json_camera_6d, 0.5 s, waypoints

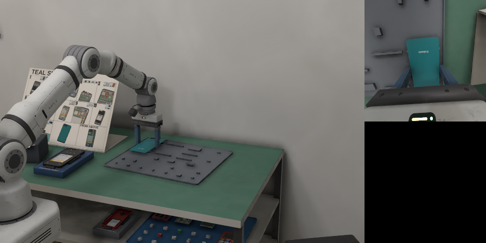R -133 80 2047, 1 95 31, -89 -13 43, 73. Base. Camera 1539, -1 -95 -31
{"arm": {"position": [-0.133, 0.080, 2.047], "rotation": [-0.450, 0.281, -0.848, -0.893, -0.133, 0.430], "gripper": 0.073}, "base": [0.000, 0.000, 0.000]}

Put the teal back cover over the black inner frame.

{"arm": {"position": [-0.133, 0.043, 2.033], "rotation": [-0.450, 0.281, -0.848, -0.893, -0.134, 0.430], "gripper": 0.070}, "base": [0.000, 0.000, 0.000]}
